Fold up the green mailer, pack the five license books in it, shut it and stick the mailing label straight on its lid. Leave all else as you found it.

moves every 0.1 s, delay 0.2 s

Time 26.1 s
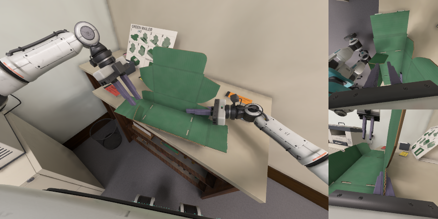C548 R531609345412533535538503593003e616580251 L467588341549586484532499595020e392544291

L491525540499475483500
L494525542499474483489
L496525545499475483500e498519492
L504522547499480487500
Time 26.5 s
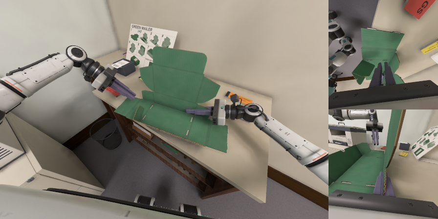C548 R531609345412533535538503593003e616580251 L462598359572569504497498600000e388554285

L518516548500488493500
L532510534500494497500
L541505509
L532503487501502500500
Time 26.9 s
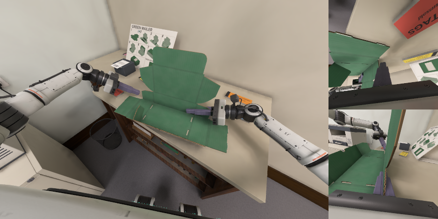C548 R531609345412533535538503593003e616580251 L468605377579559518477501597000e397560292

L510502474501505500500e487499491
L494500469500508500500
L492500467500510500500
L498500467499511500500
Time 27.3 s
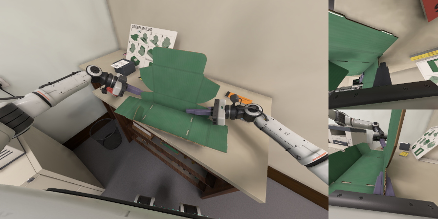C548 R531609345412533535538503593003e616580251 L474606368580559514483500599000e394560289

L506500468499512500500
L515501470500510500500
L523501475500505500500
L529500484
